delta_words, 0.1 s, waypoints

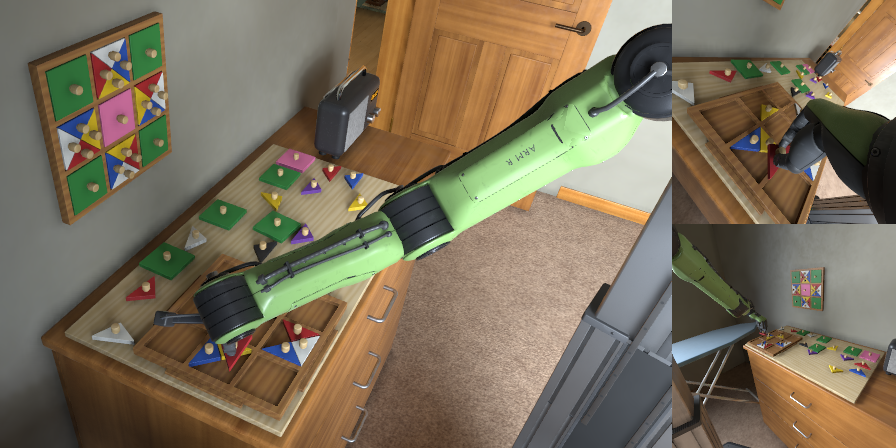R -79 718 606, 0 100 3, 6 -3 100, 4, tips 15 32 124, 16 58 125, 6 44 72, -10 40 64. Base. Camera 802, 7 61 79, 99 -11 0

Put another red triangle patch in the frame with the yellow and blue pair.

R down 8 away 3 tipaway 0 close 4t500503499i501498500m500500500r500500500 B500500500
